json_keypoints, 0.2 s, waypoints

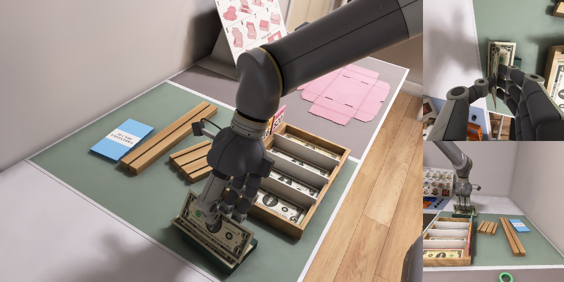R 502 83 76, 6 30 -95, -19 -93 -31, 0, tips 0 -9 174, 30 13 178, 0 14 177, -30 15 179. Camera 330 522 602, 33 -73 -60, -87 -48 10
{"arm": {"points": [494.5, 47.2, 190.3, 504.0, 92.4, 79.1, 500.1, 73.8, 73.0], "thumb": [0.0, -9.1, 173.8], "index": [30.3, 13.5, 178.4], "middle": [0.0, 13.8, 177.3], "ring": [-30.3, 14.8, 178.9]}}

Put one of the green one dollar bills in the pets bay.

{"arm": {"points": [494.0, 46.5, 207.2, 503.5, 91.7, 96.0, 499.6, 73.0, 89.9], "thumb": [0.0, -8.3, 173.3], "index": [30.3, 10.5, 178.4], "middle": [0.0, 6.7, 174.6], "ring": [-30.3, 10.5, 177.6]}}
